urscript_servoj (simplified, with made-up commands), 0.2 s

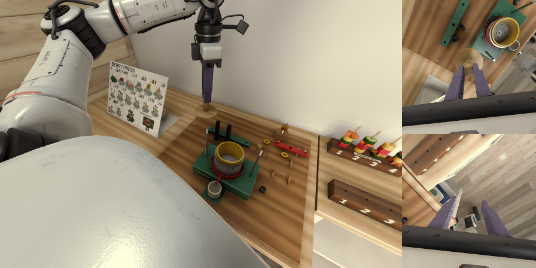R joints 122 46 -124 94 -69 79 69, 490 -279 205, 0 -1 -100, -50 -87 0, 60. L joints 119 63 -103 95 -75 102 -3, 448 365 288, 0 0 -100, -58 -82 0, 21. Torso joints 379. Base. Head 46 45. Camera 126 59 551, 49 51 -71, 72 -69 0
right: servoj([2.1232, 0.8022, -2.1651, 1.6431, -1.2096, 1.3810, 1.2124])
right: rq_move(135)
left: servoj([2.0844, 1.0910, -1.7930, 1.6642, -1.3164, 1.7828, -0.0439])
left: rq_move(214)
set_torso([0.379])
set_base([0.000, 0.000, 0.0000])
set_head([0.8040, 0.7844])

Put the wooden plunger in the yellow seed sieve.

left: servoj([2.1116, 1.0180, -1.7664, 1.7169, -1.2492, 1.7934, 0.0890])
left: rq_move(231)
set_base([0.000, 0.000, -0.0003])
set_head([0.8035, 0.7823])
